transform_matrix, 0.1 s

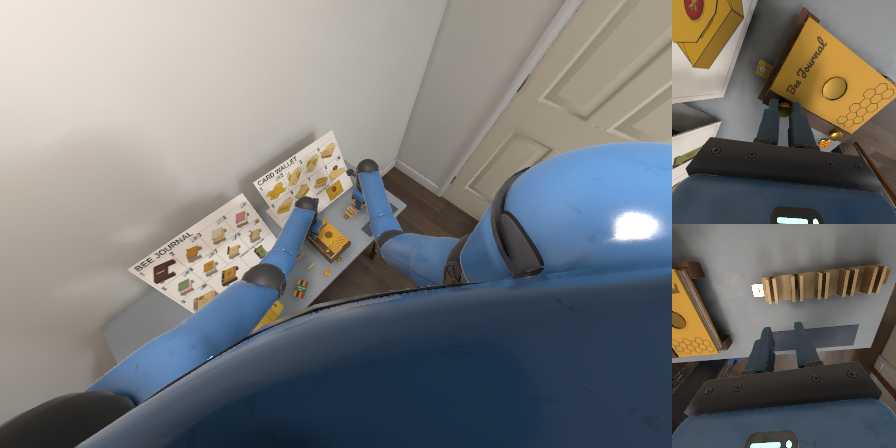R 548 -325 114, 0 0 -100, 48 -88 0, 30. L 506 -77 74, 0 0 -100, -73 -69 0, 18. Base. Camera 89 -24 951, 43 -17 -89, -37 -93 0
right matrix: 0.877 0.481 -0.001 0.548 0.481 -0.877 -0.004 -0.325 -0.002 0.003 -1.000 0.114; gripper: 0.030
left matrix: 0.688 -0.726 0.002 0.506 -0.726 -0.688 0.001 -0.077 0.001 -0.003 -1.000 0.074; gripper: 0.018
base: 0.000 0.000 0.000

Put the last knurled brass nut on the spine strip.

right matrix: 0.877 0.480 0.000 0.548 0.480 -0.877 -0.004 -0.325 -0.002 0.003 -1.000 0.114
left matrix: 0.530 -0.848 0.002 0.506 -0.848 -0.530 0.001 -0.077 0.001 -0.003 -1.000 0.073; gripper: 0.000
